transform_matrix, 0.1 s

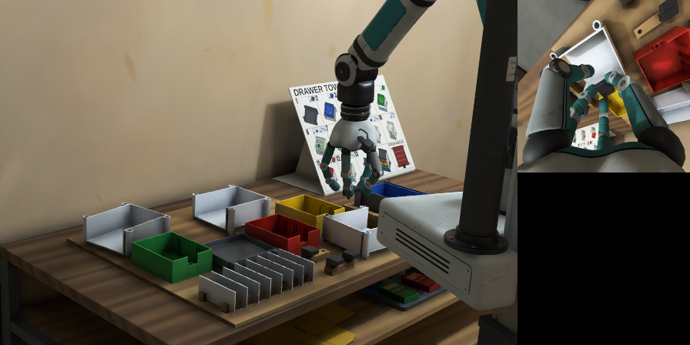R 516 66 948, 3 -7 -100, 92 39 0, 54, tips 0 -36 146, 17 -6 152, 20 28 147, -20 28 147, -18 -5 151. Base. Camera -932 890 1447, 89 -37 -28, -37 -93 5
matrix: -0.392 0.920 0.026 0.516 0.917 0.393 -0.074 0.066 -0.078 -0.005 -0.997 0.948; gripper: 0.054; thumb: 0.000 -0.036 0.146; index: 0.017 -0.006 0.152; middle: 0.020 0.028 0.147; ring: -0.020 0.028 0.147; little: -0.018 -0.005 0.151
base: 0.000 0.000 0.000

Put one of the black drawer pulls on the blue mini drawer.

matrix: -0.394 0.918 0.049 0.544 0.911 0.398 -0.112 0.021 -0.122 0.001 -0.993 0.946; index: 0.010 -0.005 0.149; middle: 0.020 0.028 0.146; ring: -0.020 0.029 0.146; little: -0.011 -0.004 0.148
